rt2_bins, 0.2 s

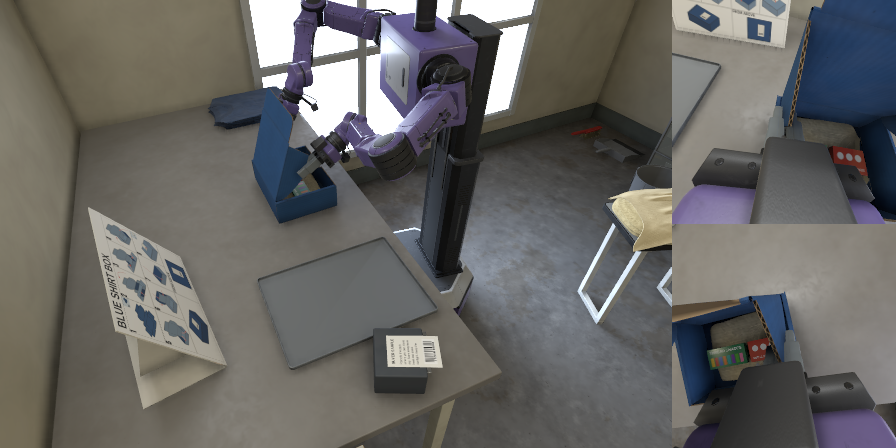R 517 -109 174, 50 8 -86, 13 -99 -2, 7. L 474 138 164, 85 17 -50, 20 -98 1, 6. Base. Camera 593 1207 894, -15 -73 -66, -97 24 -5

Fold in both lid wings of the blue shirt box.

0 120 127 118 131 104 127 255 121 127 118 133 104 127 254 128 128 128
